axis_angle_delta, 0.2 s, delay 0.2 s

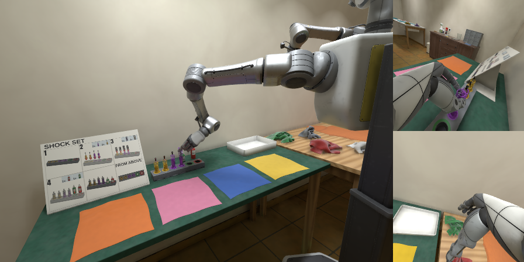R 561 31 498, 0 0 -100, 100 0 0, 104, tips 9 -10 133, 25 112 135, 7 113 135, -11 113 131. L 409 679 137, 20 73 -65, 96 -29 -3, 9, tips 16 -33 134, 17 -68 135, 7 -49 68, -12 -47 60. Base. Camera -537 626 482, 97 -4 -25, -6 -100 -6

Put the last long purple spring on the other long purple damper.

right position: 0.0 0.0 0.0; rotation: 0.61 -0.73 0.30 0.1
left position: 0.0 0.0 -2.0; rotation: -0.46 -0.77 -0.44 0.1; gripper: 0.0; thumb: 0.1 -1.3 -0.4; index: 0.2 1.2 -0.4; middle: 0.0 0.0 0.0; ring: 0.0 0.0 0.0
